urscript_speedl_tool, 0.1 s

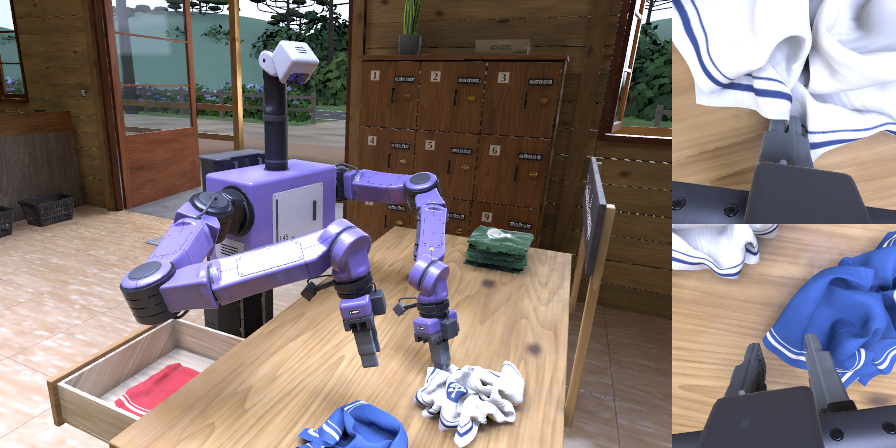R 74 469 749, 26 97 -4, -15 0 -99, 37. L 247 596 894, 18 96 -21, -77 0 -64, 2. Base. Camera 1414, 1 29 96, 100 -2 0

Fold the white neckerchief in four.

speedl(in_tool([0.000, 0.000, 0.000, 0.00, 0.00, 0.00]), a=5) # right
rq_move(154) # right
speedl(in_tool([0.003, 0.003, 0.003, 0.00, 0.00, 0.00]), a=5) # left
rq_move(255) # left
set_base([0.000, 0.000, 0.00])
